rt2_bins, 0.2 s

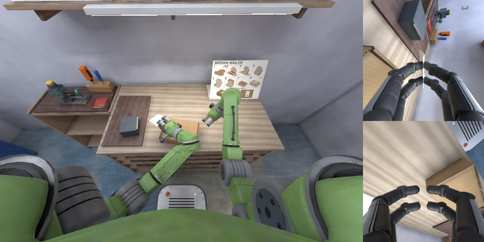R 515 -172 148, 17 17 -97, -71 71 0, 12, tips 19 -14 130, 18 14 131, -18 14 131, -18 -14 130. L 484 122 173, 67 65 -36, 27 24 93, 0, tips 19 5 146, 18 -6 146, -18 -5 146, -18 6 145. Base. Head 0 57. Camera 96 0 778, 55 0 -84, 0 -100 0

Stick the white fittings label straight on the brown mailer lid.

0 128 128 128 128 128 128 231 128 128 128 128 128 128 128 128 128 128 128 128 119 108 127 128 128 89 255 128 128 128 128 128 128 128 128 128 128 128 128 128 128 128 128 128
